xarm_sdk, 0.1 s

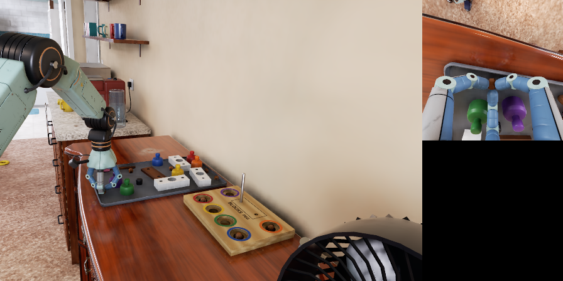R 254 495 978, 0 0 -100, 12 99 0, 12, tips 0 -15 132, 11 7 132, -11 7 132. Base. Camera 293 -527 1480, 29 91 -30, 96 -29 6
arm.set_servo_cartesian([253.9, 495.0, 978.2, -179.8, -0.1, 172.8])
arm.set_gripper_position(70)
arm.move_thumb(0.0, -15.3, 132.0)
arm.move_index(11.4, 6.7, 131.8)
arm.move_middle(-11.3, 6.6, 131.9)
base.move(0.0, 0.0, 0.0)

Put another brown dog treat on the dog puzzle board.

arm.set_servo_cartesian([258.4, 491.3, 1002.2, -179.9, -0.1, 172.8])
arm.set_gripper_position(0)
arm.move_thumb(0.0, -9.8, 128.8)
arm.move_index(3.4, 1.7, 125.8)
arm.move_middle(-3.3, 1.7, 125.9)
base.move(0.1, 0.1, 0.0)
